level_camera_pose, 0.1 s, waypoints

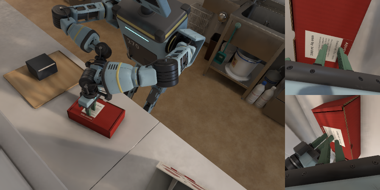R -133 774 672, -11 62 -78, 36 75 55, 13. L -141 813 582, -2 100 -3, -43 -4 -90, 28. Base. Camera 890, 10 75 65, 99 -13 0
R467694418489562422536575555013 L465703395498600497457496410028 B500500500

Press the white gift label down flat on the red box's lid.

R456691419489573432559560554013 L464702393498600498457497410028
